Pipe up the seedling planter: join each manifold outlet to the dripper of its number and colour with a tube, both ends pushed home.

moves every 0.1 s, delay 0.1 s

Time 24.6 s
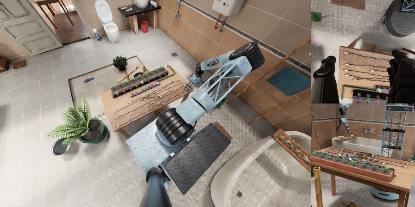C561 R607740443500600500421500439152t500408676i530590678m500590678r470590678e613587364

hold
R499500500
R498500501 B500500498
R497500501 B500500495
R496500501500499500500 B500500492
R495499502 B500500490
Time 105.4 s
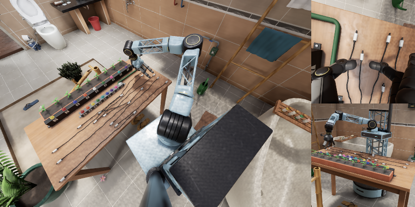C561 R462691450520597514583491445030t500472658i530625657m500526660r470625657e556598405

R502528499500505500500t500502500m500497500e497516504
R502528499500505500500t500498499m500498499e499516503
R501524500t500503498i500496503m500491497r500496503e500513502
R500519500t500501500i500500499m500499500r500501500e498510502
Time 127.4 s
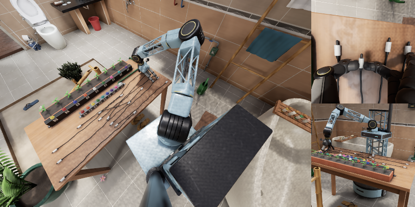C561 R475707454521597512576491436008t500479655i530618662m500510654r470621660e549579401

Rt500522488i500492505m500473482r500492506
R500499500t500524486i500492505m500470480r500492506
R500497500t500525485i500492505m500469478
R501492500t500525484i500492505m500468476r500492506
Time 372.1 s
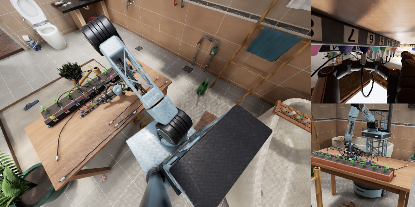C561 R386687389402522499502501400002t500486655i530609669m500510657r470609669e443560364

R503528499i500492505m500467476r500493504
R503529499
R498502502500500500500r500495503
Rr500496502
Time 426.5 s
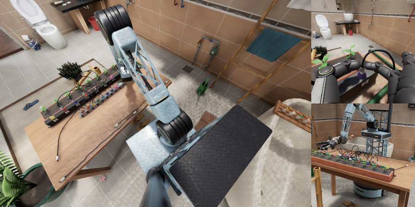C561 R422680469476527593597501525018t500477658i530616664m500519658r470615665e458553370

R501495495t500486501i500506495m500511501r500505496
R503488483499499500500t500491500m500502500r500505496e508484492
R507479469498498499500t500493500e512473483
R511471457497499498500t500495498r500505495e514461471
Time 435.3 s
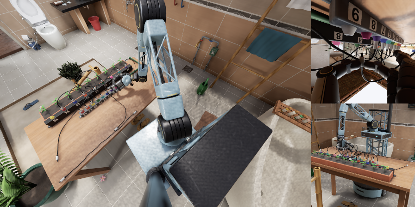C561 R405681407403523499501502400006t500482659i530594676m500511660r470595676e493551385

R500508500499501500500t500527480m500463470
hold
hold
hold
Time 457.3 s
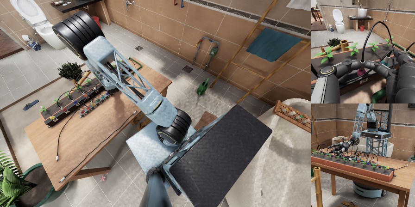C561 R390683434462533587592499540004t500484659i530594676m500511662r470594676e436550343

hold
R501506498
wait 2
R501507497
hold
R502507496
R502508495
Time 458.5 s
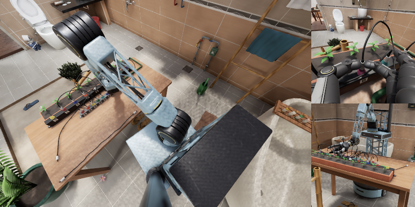C561 R390683434462533587592499540004t500484659i530594676m500511662r470594676e436550343

hold
hold
R501505498t500524483i500503499m500464470r500503499
R500502500t500512491i500513493m500480484r500515493
R500501500t500499497i500524485m500501495r500520488
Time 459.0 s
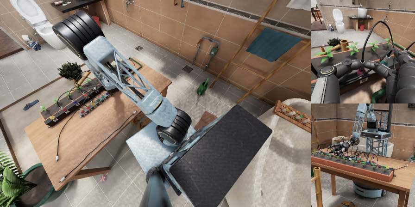C561 R390683434463533586592499540004t500484659i530596676m500511662r470596676e436550343

R500500499t500493499m500510498r500521487
R500497499t500492500i500515490m500511499r500516488
R499495500t500493500i500508495m500511501r500511491
R499494501t500497500i500505496m500508501r500507494
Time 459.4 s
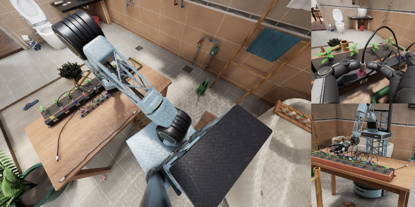C561 R390682434463533587592499540018t500478658i530619661m500519659r470619661e436549343

R499494502502500502500i500504497
Rt500501500i500502498
Ri500505496m500501501
Ri500503497m500500501
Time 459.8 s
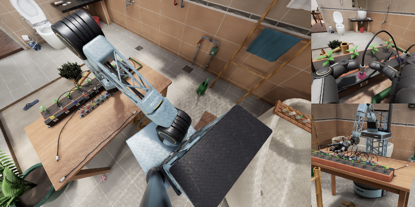C561 R390680434462531587592499540025t500476657i530622659m500525660r470625657e437549342

Ri500502498m500499501
Rm500498500
hold
Rt500504501m500495500
Rm500495500
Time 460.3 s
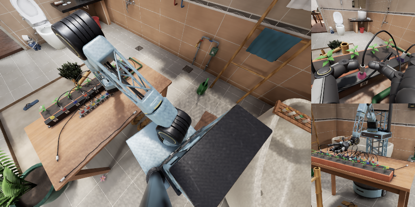C561 R390680434462530587592500540023t500477657i530625657m500523660r470625657e436549342

Rt500504500m500495500
Rt500503500m500495500
Rt500503500m500495500
Rt500503500m500495500
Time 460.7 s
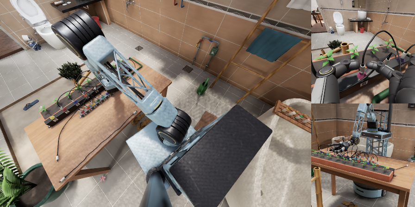C561 R390680434462530587592500540013t500481658i530625657m500517660r470625657e436549342

Rt500504500m500495500
Rt500504500m500495500
Rt500504500m500495500
Rt500505499m500498499
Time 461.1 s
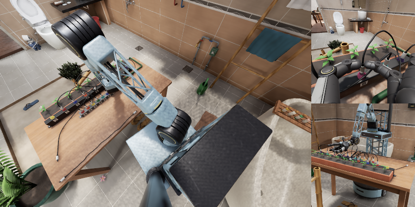C561 R390680434462530587592500540004t500484659i530625657m500512660r470625657e436549342

Rt500507495i500497503m500487492r500497503
Rt500515489i500493506m500475483r500493506
R500501500t500522483m500466472r500493506
Ri500492506m500467474r500492506
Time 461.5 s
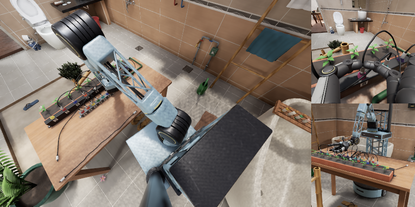C561 R390680434462530587592500540001t500486659i530623659m500510660r470622659e436549342

Rt500524482i500492506m500465471r500492506
Ri500492506r500492506
Rt500524481i500492505r500492505
Rt500525481i500492505m500464470r500492505
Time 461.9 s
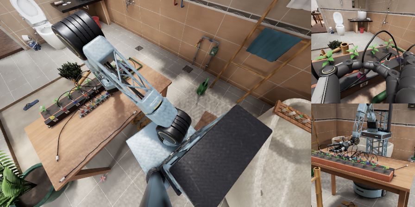C561 R390680435462530587592500540000t500486659i530613666m500509660r470613666e436549342

Ri500492505r500492505
Ri500492505r500492505
R502501497i500492504r500492505
R502502495
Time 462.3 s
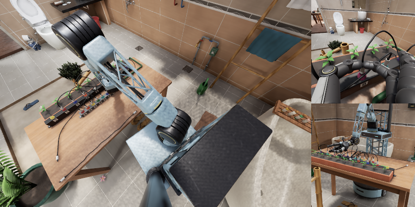C561 R390680435462530588592500540000t500487659i530604672m500509660r470604672e436549342

R502504495
R502507496i500496502m500464469r500499500
R502511496
R502513496
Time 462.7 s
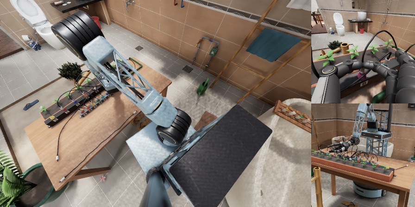C561 R390680434462529588592500540000t500486659i530598675m500508660r470598676e436550342

R502515495r500498501
R502516496
R501518496
R501519496
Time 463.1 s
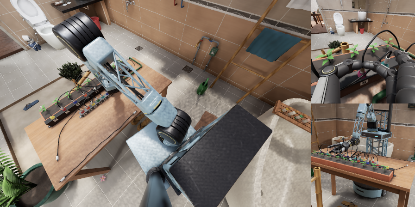C561 R390681434462530588592500540000t500486659i530595677m500509660r470597676e435551343

R501515496
R501510496
R501509496
hold
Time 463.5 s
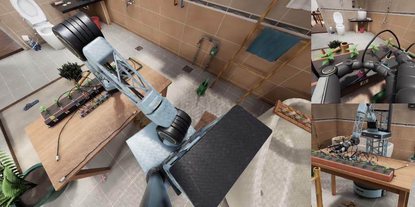C561 R390681434462530587592500540000t500486659i530595677m500509660r470596676e435550343

hold
R501504498e500501503
R500500500e502498502
R500498500e502498500
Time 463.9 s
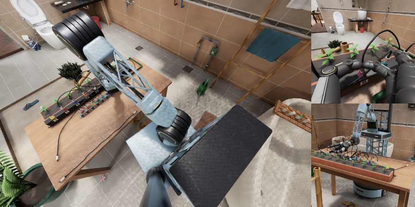C561 R390681434462531587592500540000t500486659i530595677m500509660r470596676e436550343

R500497500
Rt500523483i500498501m500467474r500498500
Rt500520486i500495502m500471479r500495502
Rt500517488m500475483r500495502
Rt500518488i500498501m500474482
Rt500519487i500501499m500473480r500499500
Rt500510491i500509495m500484487r500509496
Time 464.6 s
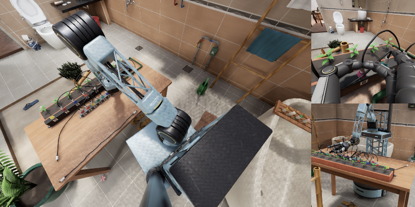C561 R390681434462531587592500540000t500486659i530591678m500508660r470591678e436550343

R500499500t500493497i500523487m500507497r500517491
R500498500t500479500m500524500r500529483
R500497499t500476501i500523486m500527501r500522486
R501497498i500516488m500527502r500516489
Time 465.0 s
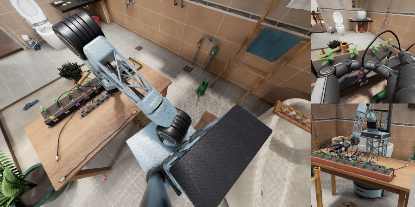C561 R390680434462530587592500540010t500481657i530609669m500514658r470607670e436549343

R502496496t500490501m500519500r500508493
R507489486m500513500
R511481475m500507500r500503497
R516472463t500501499m500501500
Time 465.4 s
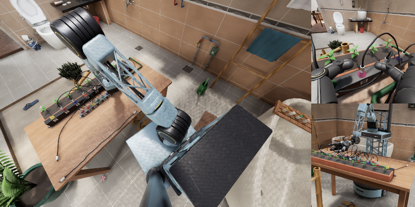C561 R391678431462530587592500540056t500463659i530624657m500542659r470623658e438547340

R519465457499501500500t500501499m500493501
R523463456497503500500m500491501
R526465457495505500500
R531476456490509499500
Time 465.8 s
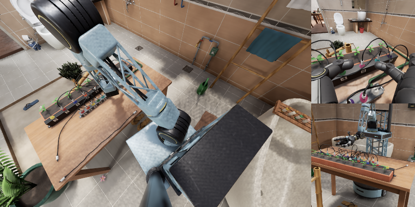C561 R399664415463532587592501539052t500463658i530625657m500539660r470624657e446532329

R535486453486513499500m500498500
R536494452483515500500
R535497453481516500500
R533499456481516499500
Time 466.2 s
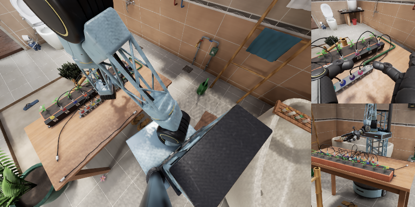C561 R413657396477547585597506523049t500463658i530625657m500535660r470624657e462516314

R530501459482515499500
R529505461482515499500
R529509462481516499500
R530513461480516499500
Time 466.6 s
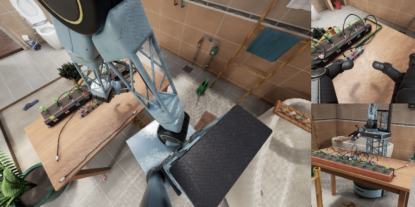C561 R427658378494567574600509500048t500463658i530625657m500535660r470624657e476508304

R531521461479517499500
R532528460478518500500
R530536461477518500500
R528542464478518500500
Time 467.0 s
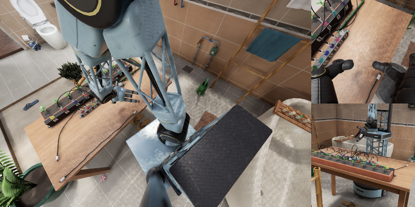C561 R440666361509585552596506474048t500463658i530625657m500535660r470624657e483505303

R525548469479517499500
R523552472481515499500
R518545478485511500500
R513533484491506500500
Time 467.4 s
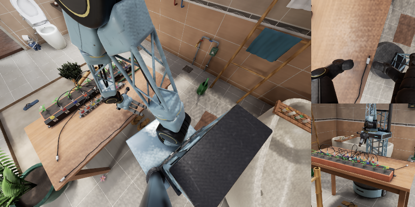C561 R451685347518595524588495452048t500463658i530625657m500535660r470624657e474510313

R507518491495503500500
R503508496
hold
hold
